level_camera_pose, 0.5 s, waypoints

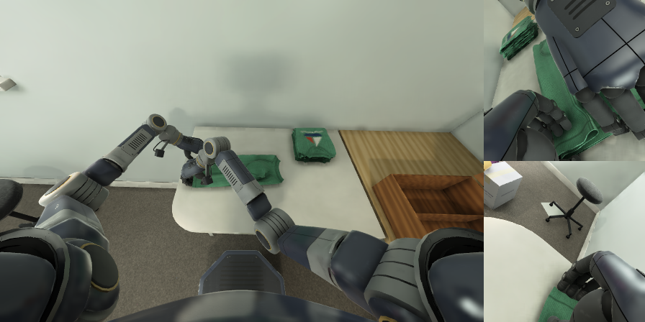R -191 602 323, 0 100 0, -100 1 -4, 34, tips 16 22 124, 21 71 125, 4 72 125, -13 71 122, -28 73 109. L -196 603 439, 5 100 0, -100 5 -4, 34, tips 15 -22 124, 21 -71 125, 4 -71 125, -13 -71 122, -28 -73 109. Base. Head 0 54. Camera 1419, 0 81 59, 100 0 0
R452651331500600500400501496034t500500500i500500500m500500500r500500500l500500500 L451651360505600500400505496034t500500500i500500500m500500500r500500500l500500500 B500500500 E500500

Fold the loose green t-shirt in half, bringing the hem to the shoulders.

R453652331500600500400500496007t501519496i499489498m500494499r500493500l501493500 L452651360506600500400506496009t501481496i500510498m500506499r500506500l500507500 E499500
